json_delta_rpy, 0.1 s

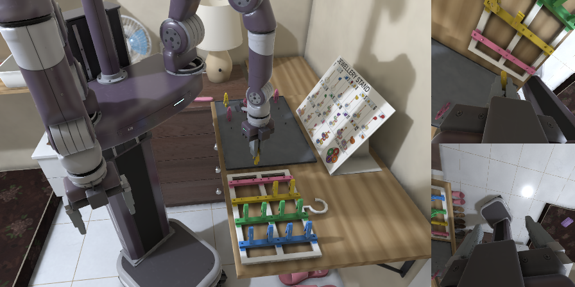R 281 -270 271, 1 0 -100, -34 -94 0, 94. L 305 250 124, 1 0 -100, -36 -93 -1, 11. Base. Camera 743 -407 802, -53 56 -63, 74 67 -3

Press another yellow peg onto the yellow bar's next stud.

{"right": {"position": {"x": 0.4, "y": -0.2, "z": -0.1}}, "left": {"position": {"x": 11.7, "y": -12.6, "z": 1.6}, "rotation": {"roll": -0.4, "pitch": -0.1, "yaw": -3.6}, "grip": 0.00}}
